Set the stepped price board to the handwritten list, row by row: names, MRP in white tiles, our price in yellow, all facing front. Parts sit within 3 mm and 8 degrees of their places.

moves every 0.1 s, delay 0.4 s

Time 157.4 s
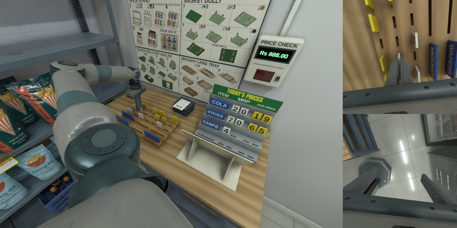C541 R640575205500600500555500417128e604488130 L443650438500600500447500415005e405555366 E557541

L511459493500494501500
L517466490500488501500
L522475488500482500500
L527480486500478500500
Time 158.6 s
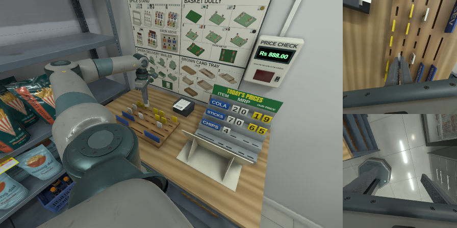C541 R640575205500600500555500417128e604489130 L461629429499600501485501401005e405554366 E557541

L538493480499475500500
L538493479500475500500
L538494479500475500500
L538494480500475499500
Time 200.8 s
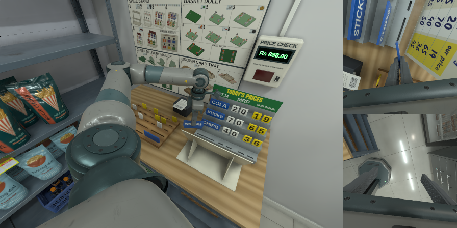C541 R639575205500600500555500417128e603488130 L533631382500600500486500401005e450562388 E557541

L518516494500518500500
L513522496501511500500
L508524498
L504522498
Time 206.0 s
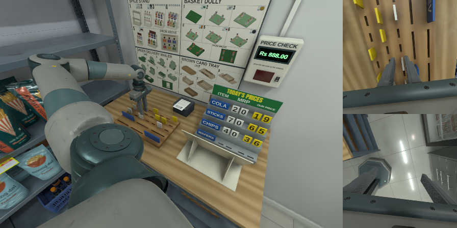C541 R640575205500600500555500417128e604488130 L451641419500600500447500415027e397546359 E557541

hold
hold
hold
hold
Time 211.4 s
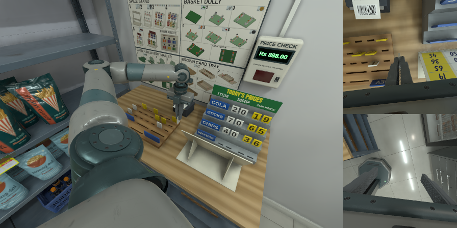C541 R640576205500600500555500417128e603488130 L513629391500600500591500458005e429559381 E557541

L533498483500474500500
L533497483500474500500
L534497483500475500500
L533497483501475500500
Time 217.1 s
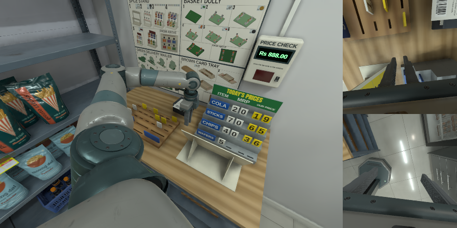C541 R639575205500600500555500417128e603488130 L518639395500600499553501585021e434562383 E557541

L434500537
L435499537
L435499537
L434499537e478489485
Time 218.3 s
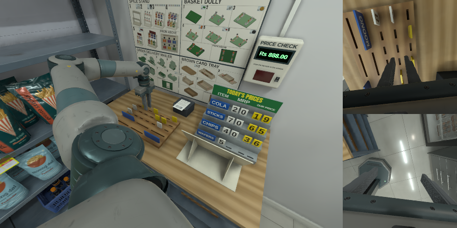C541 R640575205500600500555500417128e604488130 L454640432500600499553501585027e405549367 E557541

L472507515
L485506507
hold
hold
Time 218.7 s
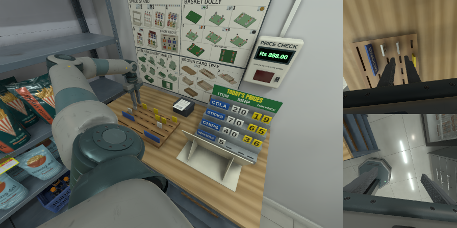C541 R640575205500600500555500417128e604488130 L436642442501600499553501585027e406550367 E557541

hold
hold
hold
hold
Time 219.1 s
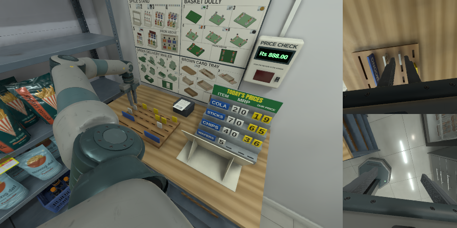C541 R640576205500600500555500417128e604488130 L432643444500600500553500585027e406550368 E557541

L501498498
hold
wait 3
L500507499
L500514499
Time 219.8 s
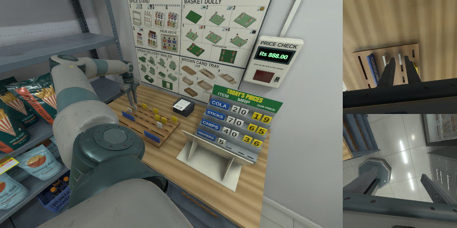C541 R640575205500600500555500417128e604488130 L432643444500600500553500585027e406550367 E557541

L500520499
L500520499
L500514499
hold
hold
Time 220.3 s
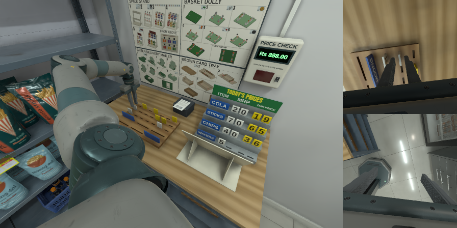C541 R640575205500600500555500417128e604488130 L432647444500600500553500585027e407551368 E557541

L499499498500500500473
hold
hold
L500498499
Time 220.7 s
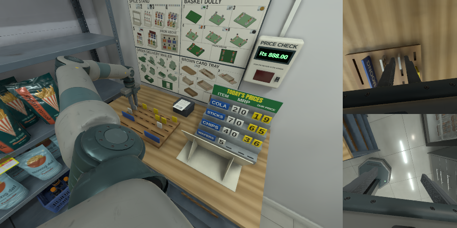C541 R640575205500600500555500417128e604488130 L432651444500600500553500585027e408552369 E557541

L500497499
L500490499
L500480499
L503464497
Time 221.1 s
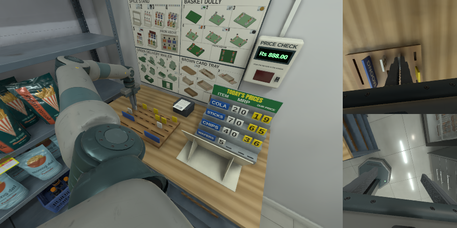C541 R640576205500600500555500417128e604488130 L432651444500600500553500585005e408552369 E557541

L506452495500501500500e489493491
L512452491500505500500e489494491
L516459488500509500500
L522470485500515500500
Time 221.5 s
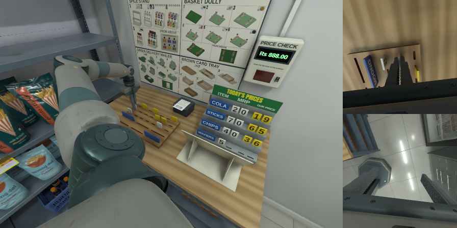C541 R640575205500600500555500417128e604488130 L432646444500600500553500585005e407550368 E557541

L526478484500520500500
L531484481500523500500
L535488478500524500500
L538491475500525499500
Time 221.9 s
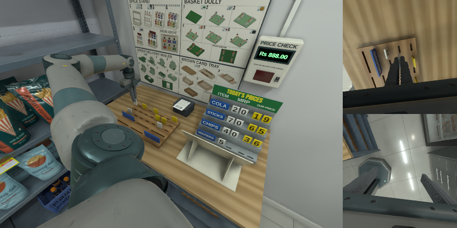C541 R640575205500600500555500417128e604488130 L437632441500600500560500580005e404548365 E557541

L540494474499525499500
L541496474499525499500
L541497475499525500500
L540498475500525500500
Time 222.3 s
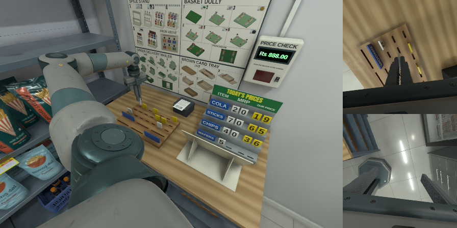C541 R640575205500600500555500417128e604488130 L448628435499600501579500561005e403547364 E557541

L540497475500525500500
L540497474500525499500
L540497474499525499500
L539497474499525500500
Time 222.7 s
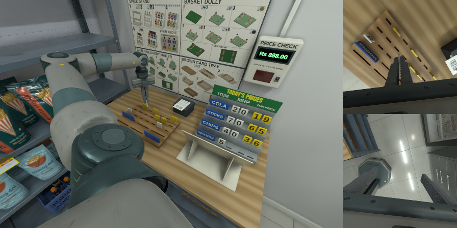C541 R640575205500600500555500417128e604488130 L461627428499600500593501537005e404548366 E557541

L539497475500525500500
L540498475500525500500
L540498475500525499500
L540498474500525500500
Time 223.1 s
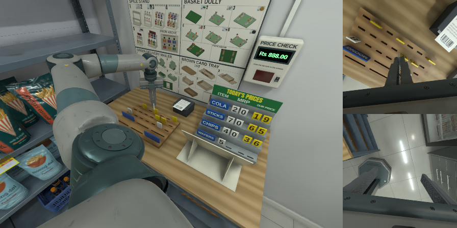C541 R640575205500600500555500417128e604488130 L475627420500600500600500509005e408549369 E557541

L539497475500525500500
L540497475500525500500
L540497475499525499500
L540498475499525499500
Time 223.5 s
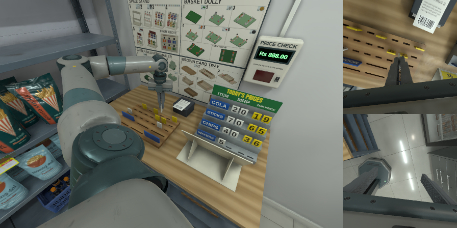C541 R640576205500600500555500417128e604488130 L488627412500600500598500481005e413552372 E557541

L540497475499525499500
L539497475500525500500
L539497475500525500500
L540498475500525500500e535511515
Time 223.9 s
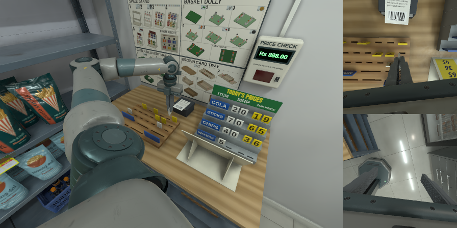C541 R640576205500600500555500417128e603488130 L501626405500600500589500454005e420555377 E557541

L540498475500525500500
L540497475500525500500
L539497475500525500500
L539497475500525499500
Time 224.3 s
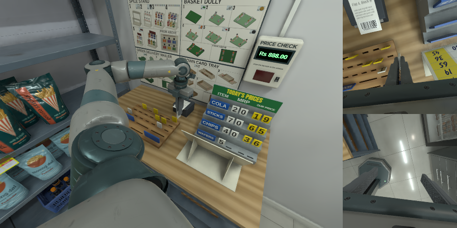C541 R640575205500600500555500417128e603488130 L514626397500600500572500431005e430560382 E557541

L539497475500525499500
L540497475500525499500
L540498475500525500500
L540498475500525500500
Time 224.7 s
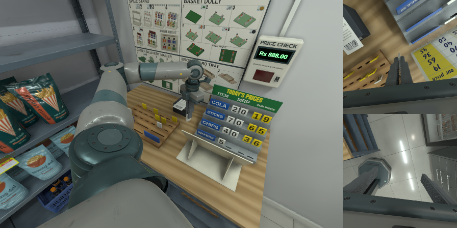C541 R639575205500600500555500417128e603488130 L527625389500600500550500413005e442563386 E557541

L540498475500525500500e547505505
L539498475500525500500
L539497475500525499500
L539498474500525499500
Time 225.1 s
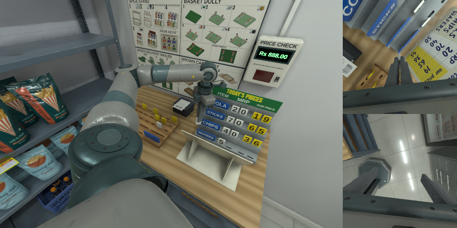C541 R639575205500600500555500417128e603488130 L540624382500600500523500403005e456566389 E557541

L540498474500525499500
L540500475500525500500
L539502476500525500500
L536506478500524500500
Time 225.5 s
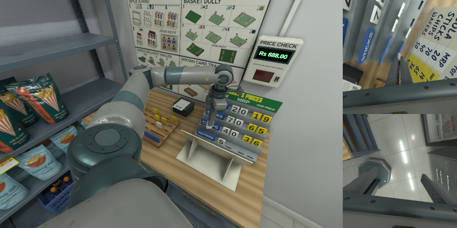C541 R639575205500600500555500417128e603488130 L553624374500600500495500400005e470567390 E557541

L532509479500524499500
L527514482500521499500
L523520484500518499500
L518532488
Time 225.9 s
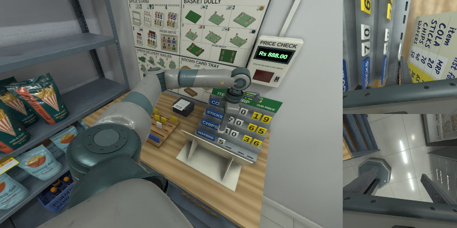C541 R639575205500600500555500417128e603488130 L566625367499600500467499405005e485569389 E557541

L513541491500506499500
L508539495
L503531497
L500517499
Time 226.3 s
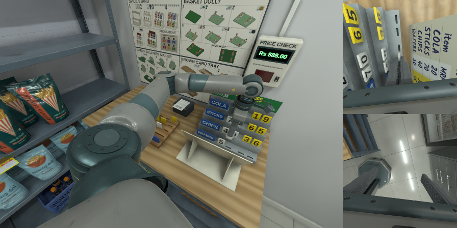C541 R639575205500600500555500417128e603488130 L575631361500600500448499414005e494573387 E557541

L499508499
L499502500
hold
hold
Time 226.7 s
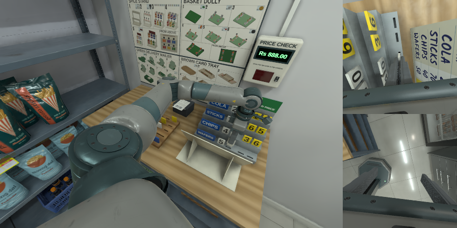C541 R639575205500600500555500417128e603488130 L577642360500600500447500415005e495579385 E557541

L499499500500500501500
hold
hold
hold
hold
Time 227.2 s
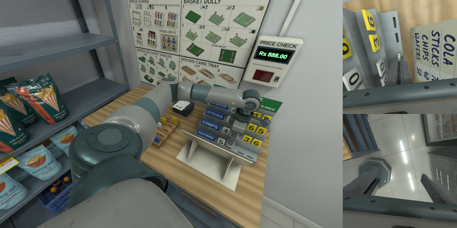C541 R639575205500600500555500417128e603488130 L577643360501600500447500415005e495579385 E557541

hold
L498499500
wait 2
L498502500
L498505500
L498509500
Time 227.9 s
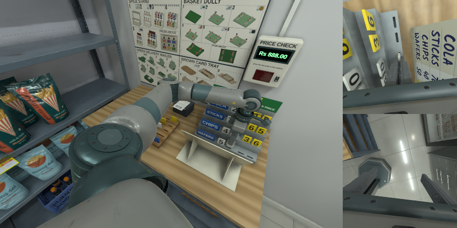C541 R639575205500600500555500417128e603488130 L577643360500600500447500415005e495579385 E557541

L499512500
L499512500
L499510500500500500513
hold
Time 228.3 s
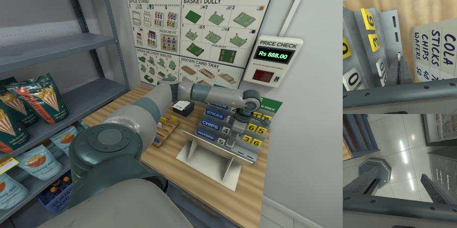C541 R639575205500600500555500417128e603488130 L576644360500600500447500415005e495579385 E557541

hold
hold
L499498500
L499491500
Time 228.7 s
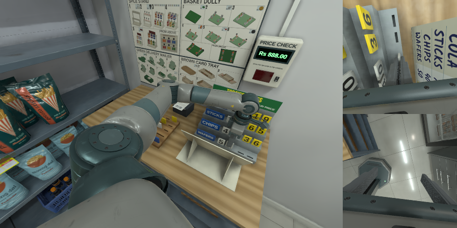C541 R639575205500600500555500417128e603488130 L576648360499600500447499415018e495581385 E557541

L498484500
L497479501500497499500
L494479503500494500500
L490482505500487500500
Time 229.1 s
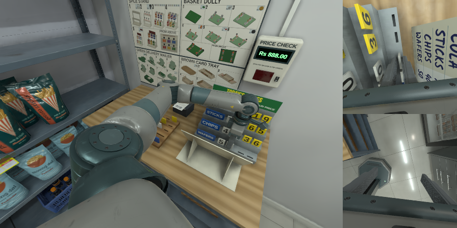C541 R639575205500600500555500417128e603488130 L576648360499600500447499415018e495581385 E557541

L486487508500482500500
L481491512500478500500e482493505
L476493516500476500500
L471495520500476500500
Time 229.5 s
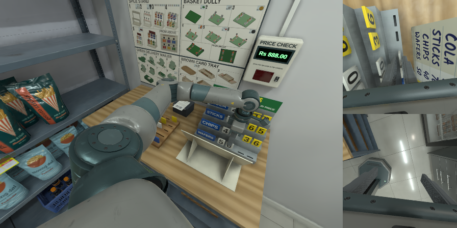C541 R639575205500600500555500417128e603488130 L575642361500600500450500413018e494578386 E557541

L467496523500476500503
L464498525500476500500
L464499525500477500500
L465499523500477500500
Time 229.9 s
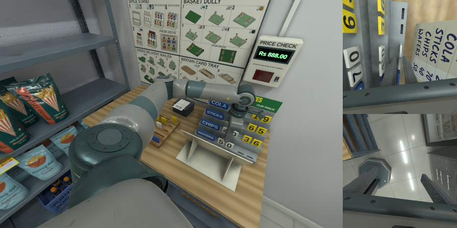C541 R639576205500600500555500417128e603488130 L569639365500600500472500404018e486576388 E557541

L468499522500476500500
L469500520500475501500
L470500520500475501500
L471500520500476500500
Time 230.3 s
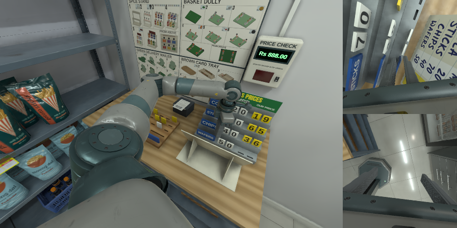C541 R639576205500600500555500417128e603488130 L559639373500600500499500400021e473575389 E557541

L471499520501476500500
L470499520501476500500
L470500519500475500500
L470500520500475500500
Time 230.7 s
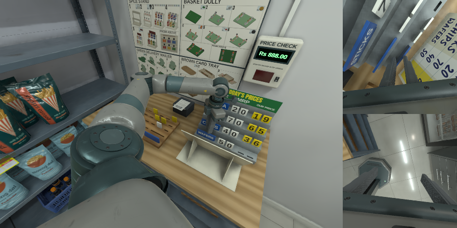C541 R639576205500600500555500417128e603488130 L549639380500600499526500404021e463573389 E557541

L471499520500475500500
L471499520500475500500
L471499519500475500500
L470500520500475500500
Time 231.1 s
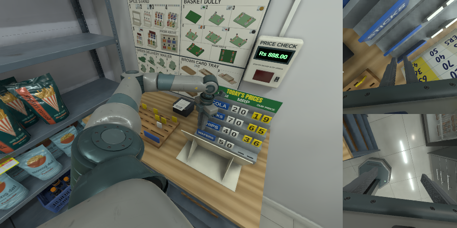C541 R639576205500600500555500417128e603488130 L539639386500600500552500414021e453571388 E557541

L470500520500476500503
L470500520500476500500
L471499520500476500500
L471499520501475500500
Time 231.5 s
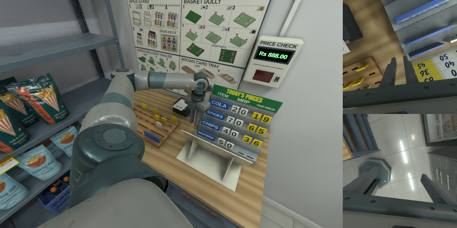C541 R639576205500600500555500417128e603488130 L530639393500600500574499432021e444568386 E557541

L471499519501475501500
L470499519500475501500
L470499520500475500500
L471499520500476500500
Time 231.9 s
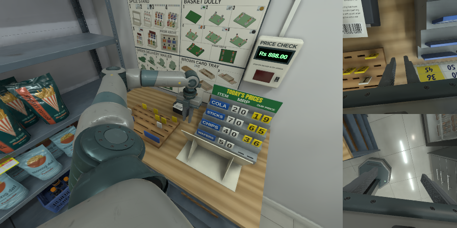C541 R639575205500600500555500417128e603488130 L521640400501600499589499455024e436565384 E557541

L471499519500476500500
L471499519500476500500
L470499519501475500500
L470499520501475500500
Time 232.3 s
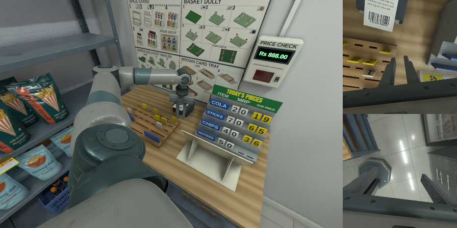C541 R639576205500600500555500417128e603488130 L511640406500600500598500482024e429562381 E557541

L471500519501475500503
L471500520500475500500
L470500520500476500500
L468499522500476500500
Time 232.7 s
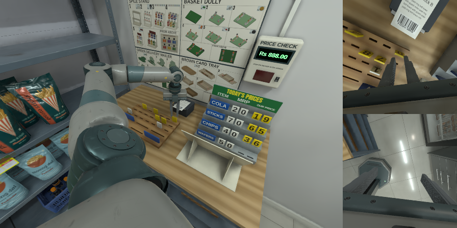C541 R640575205500600500555500417128e603488130 L502640413500600500600500510024e424559379 E557541

L464499523500477500500
L463500525500477501500
L462500525501476501500
L466501523501476500500
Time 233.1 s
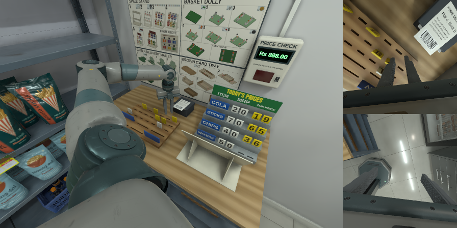C541 R640575205500600500555500417128e603488130 L492640419500600500593500537027e419556377 E557541

L469502520501476500500
L475503516500476500500
L481503512500477500500
L487504508500481500500
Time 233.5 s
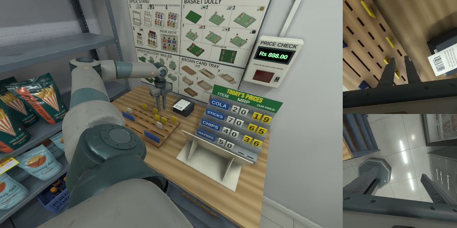C541 R640575205500600500555500417128e604488130 L481641428500600500580500560027e416554375 E557541

L492505504501486500500
L496504501
hold
hold
